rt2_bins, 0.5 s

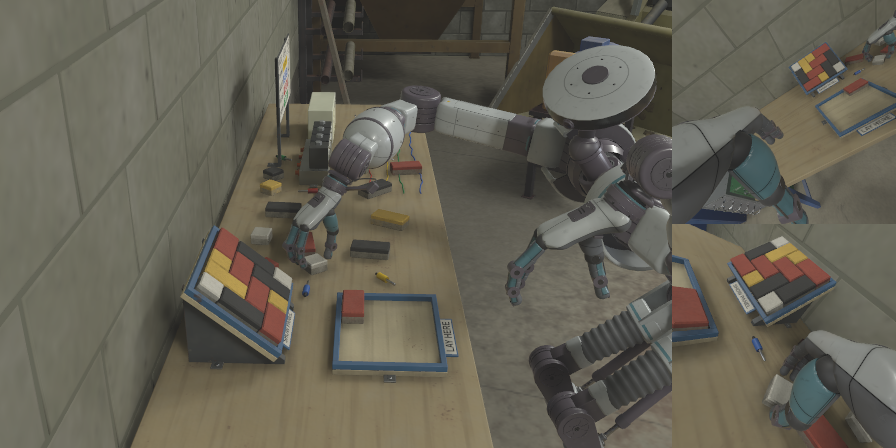R 818 29 39, 0 0 -100, 85 53 0, 55, tips 21 21 153, 30 96 155, 6 96 155. L 415 624 290, 0 0 -100, -100 0 0, 119, tips 21 14 152, 30 -130 154, 6 -130 154. Base. Camera 791 1681 914, -1 -90 -43, -100 1 0

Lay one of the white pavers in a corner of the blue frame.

0 128 128 125 128 128 128 190 128 132 128 128 123 128 128 122 128 128 128 128 128 128 128 0 128 128 128 128 128 128 128 128 128 128 128 128
